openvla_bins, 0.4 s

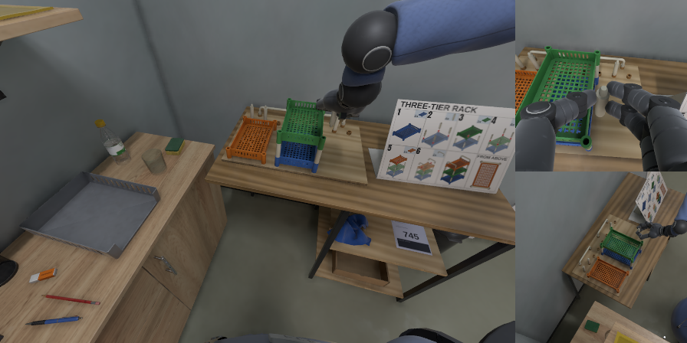R 257 -208 688, 18 -14 97, 98 15 -16, 11, tips 0 -17 176, 15 16 177, -15 17 177. Base. Camera 629, 0 -69 -72

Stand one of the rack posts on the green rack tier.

109 143 111 128 131 130 0 128 128 128 128 128 128 128 128 128 128 128 128
